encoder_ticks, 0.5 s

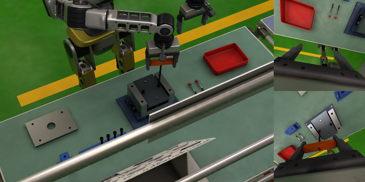R joints 121 8 -112 68 -55 88 79, 496 -25 1164, 0 0 -100, -43 -90 0, 89. L joints 121 57 -104 117 -70 93 -127, 371 224 1131, 0 0 -100, -11 -99 0, 110. Torso joints 475. Base. Camera 1295 -699 2374, -49 35 -80, 56 83 2
3422,2138,774,2818,1417,3044,2941,89,3420,2693,869,3381,1254,3111,602,110,475,0,0,2048

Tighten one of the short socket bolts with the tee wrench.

3368,2159,869,2827,1329,3091,2197,79,3419,2694,868,3382,1253,3109,603,110,476,0,0,2048
